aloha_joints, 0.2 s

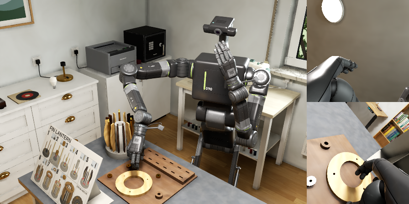R joints 94 50 -120 97 52 -40 67, 538 -263 933, -1 0 -100, 100 7 -1, 61, tips 15 10 125, 23 87 126, 6 84 125, -10 40 66, -21 39 60. L joints 29 -2 -18 136 -61 25 -167, 222 38 1453, -58 -62 53, -65 -4 -76, 96, tips 15 12 123, 21 -106 124, 4 -106 125, -13 -107 122, -28 -104 102. Torso joints 380. Base. Camera 1668 295 1885, -83 -35 -44, -39 92 0
[0.502, -0.032, -0.310, 2.370, -1.057, 0.430, -2.921, 1.00, 0.015, 0.012, 0.123, 0.021, -0.106, 0.124, 0.004, -0.106, 0.125, -0.013, -0.107, 0.122, -0.028, -0.104, 0.102, 1.646, 0.875, -2.099, 1.689, 0.903, -0.707, 1.163, 0.63, 0.015, 0.010, 0.125, 0.023, 0.087, 0.126, 0.006, 0.084, 0.125, -0.010, 0.040, 0.066, -0.021, 0.039, 0.060, 0.380, 0.000, 0.000, 0.000]

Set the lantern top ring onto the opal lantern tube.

[0.502, -0.031, -0.313, 2.371, -1.059, 0.428, -2.920, 1.00, 0.015, 0.012, 0.123, 0.021, -0.106, 0.124, 0.004, -0.106, 0.125, -0.013, -0.107, 0.122, -0.028, -0.104, 0.102, 1.553, 0.835, -2.072, 1.648, 0.785, -0.726, 1.293, 0.60, 0.015, 0.013, 0.125, 0.023, 0.086, 0.126, 0.006, 0.082, 0.125, -0.011, 0.040, 0.066, -0.021, 0.039, 0.059, 0.380, 0.000, 0.000, 0.000]
